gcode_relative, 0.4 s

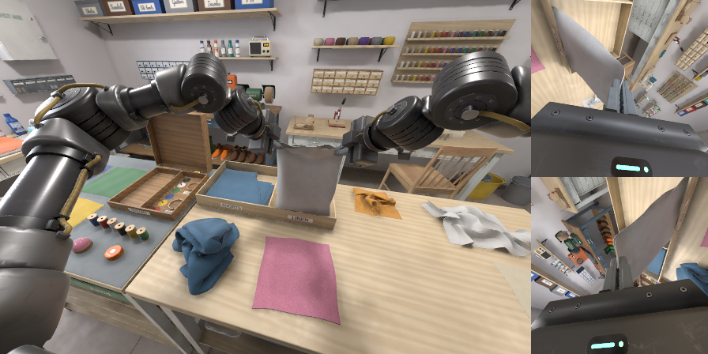R 645 -83 1213, 69 37 -63, -68 0 -74, 3. L 647 96 1214, 68 -38 -63, 68 0 73, 3. Base. Camera 136 21 1448, 80 19 -57, 23 -97 0

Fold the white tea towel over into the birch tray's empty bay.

T1 G91 G1 X14.4 Y-0.2 Z-22.3 A0.0 B0.0 C0.0 S0.0
T2 G91 G1 X14.1 Y-0.3 Z-22.9 A0.0 B0.0 C0.0 S0.4
